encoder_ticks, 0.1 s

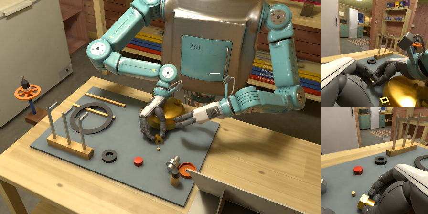R joints 70 32 -90 120 14 -98 156, 506 -97 32, 49 41 -77, 56 -82 -8, 19, tips 15 28 125, 21 64 125, 5 60 126. L joints 36 23 -33 109 70 -64 26, 442 -10 87, -35 -67 -65, -85 53 -8, 66, tips 15 -6 124, 21 -87 125, 4 -88 125. Torso joints 288. Base. Camera 1243 112 792, -75 -20 -64, -27 96 1
2845,2411,1021,3417,2204,935,3828,19,15,28,125,21,64,125,5,60,126,2461,2310,1673,3285,2844,1324,2349,66,15,-6,124,21,-87,125,4,-88,125,288,0,0,2048

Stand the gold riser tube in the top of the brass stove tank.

2856,2416,1030,3430,2224,934,3809,0,16,44,120,20,55,123,5,56,124,2476,2310,1675,3295,2846,1310,2367,66,15,-7,125,21,-87,125,4,-86,125,288,0,0,2048
